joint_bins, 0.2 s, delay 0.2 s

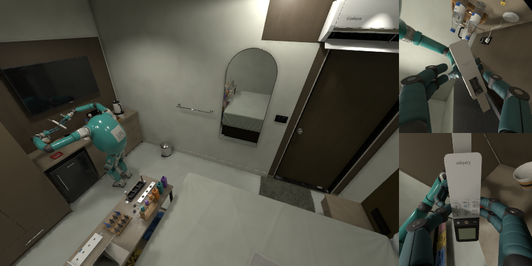R joints 104 58 -72 100 130 -26 98, 537 79 315, 16 92 -35, 66 -36 -66, 44, tips 0 -30 145, 12 31 146, -12 31 146. L joints 67 69 -38 82 -17 71 28, 526 161 299, -8 -100 -6, 93 -5 -36, 66, tips 0 42 146, 12 -40 147, -12 -40 147. Torso joints 431. Base. Camera -1501 1485 1414, 12 -81 -57, -99 -16 2

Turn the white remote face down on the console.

105 117 158 119 140 115 92 58 128 128 128 128 128 128 128 128 128 106 127 140 148 146 104 124 133 128 128 128 128 128 128 128 128 128 128 128 128 128
